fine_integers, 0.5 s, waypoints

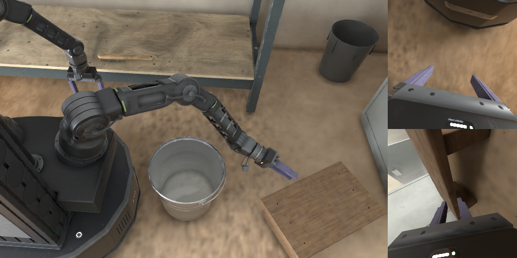R 134 -894 157, -36 -86 -35, 37 21 -90, 31. L 461 -10 212, 0 0 -100, 0 100 0, 110. Camera -469 -527 1219, 60 3 -80, 6 -100 2
13362,-89421,15672,-8177,-23818,17436,3066,46119,-981,21223,13,-31396,-32,11000

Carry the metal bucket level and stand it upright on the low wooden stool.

11928,-90065,15556,-8166,-23818,17429,7016,46112,-989,21232,13,-31406,-15,11000
